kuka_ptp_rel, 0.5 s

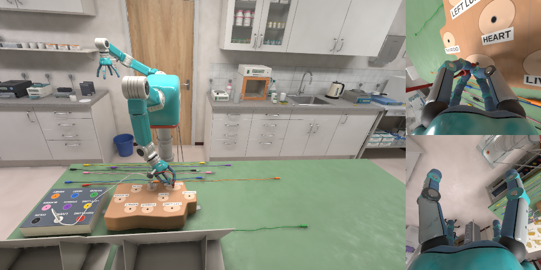R joints 104 45 -53 91 113 -115 -13, 398 -125 1336, -1 0 -100, 0 100 0, 126, tips 0 -73 123, 72 0 123, 0 72 123, -72 0 123. L joints -15 124 -76 128 -118 38 61, -89 619 966, -56 26 -79, 77 52 -37, 2, tips 0 0 120, 13 0 121, 0 -15 122, -6 0 123. Torso joints 556. Base. Camera -155 1350 1625, -10 -88 -47, -99 9 5

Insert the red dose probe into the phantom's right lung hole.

R: PTP_REL {A1 0.09, A2 -0.11, A3 -0.03, A4 -0.07, A5 0.01, A6 -0.02, A7 0.06}
L: PTP_REL {A1 0.38, A2 -4.54, A3 0.91, A4 -2.26, A5 -1.46, A6 2.69, A7 1.60}
L: GRIP(0.0)
L: SET_thumb({thumb_x 0.0, thumb_y -7.7, thumb_z -11.5})
L: SET_index({index_x -8.3, index_y 0.0, index_z -15.2})
L: SET_middle({middle_x 0.0, middle_y 8.4, middle_z -16.4})
L: SET_ring({ring_x 6.7, ring_y 0.0, ring_z -18.8})
